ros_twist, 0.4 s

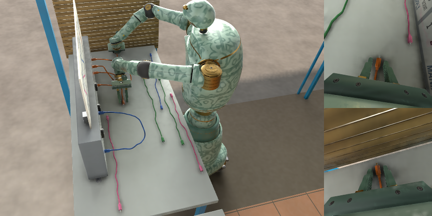R 578 -434 17, 9 -63 -77, -99 -14 0, 30. L 509 75 17, -9 64 -76, 99 14 -1, 31. Base. Camera 386 1255 1157, -6 -70 -71, -100 5 3

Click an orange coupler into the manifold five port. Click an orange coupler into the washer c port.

right_twist: {linear: {x: -0.001, y: -0.002, z: 0.001}, angular: {x: 0.00, y: 0.00, z: 0.00}}
right_gripper: {position: 0.000}
left_twist: {linear: {x: 0.000, y: 0.002, z: -0.002}, angular: {x: 0.00, y: 0.00, z: 0.00}}
left_gripper: {position: 0.000}
cmd_vel: {linear: {x: 0.000, y: 0.000}, angular: {z: 0.000}}
